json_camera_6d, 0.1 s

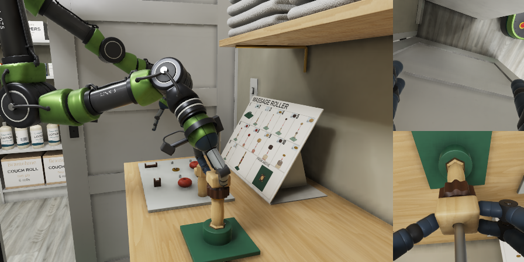R 50 104 596, 36 88 32, -28 -22 93, 37, tips 0 -28 130, 12 27 130, -12 27 130. L -132 -23 1352, 1 98 22, -89 11 -45, 126, tips 0 75 145, 12 -74 147, -12 -74 147. Base. Camera 378, -1 -98 -22
{"right": {"position": [0.050, 0.104, 0.596], "rotation": [-0.888, 0.428, -0.169, -0.285, -0.222, 0.933], "gripper": 0.037, "thumb": [0.000, -0.028, 0.130], "index": [0.012, 0.027, 0.130], "middle": [-0.012, 0.027, 0.130]}, "left": {"position": [-0.132, -0.023, 1.352], "rotation": [0.463, 0.189, -0.866, -0.886, 0.109, -0.450], "gripper": 0.126, "thumb": [0.000, 0.075, 0.145], "index": [0.012, -0.074, 0.147], "middle": [-0.012, -0.074, 0.147]}, "base": [0.000, 0.000, 0.000]}

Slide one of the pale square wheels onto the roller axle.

{"right": {"position": [0.049, 0.108, 0.597], "rotation": [-0.888, 0.428, -0.168, -0.284, -0.221, 0.933], "gripper": 0.022, "thumb": [0.000, -0.022, 0.127], "index": [0.012, 0.023, 0.129], "middle": [-0.012, 0.023, 0.129]}, "left": {"position": [-0.132, -0.023, 1.352], "rotation": [0.463, 0.188, -0.866, -0.886, 0.110, -0.450], "gripper": 0.126, "thumb": [0.000, 0.075, 0.145], "index": [0.012, -0.074, 0.147], "middle": [-0.012, -0.074, 0.147]}, "base": [0.000, 0.000, 0.001]}
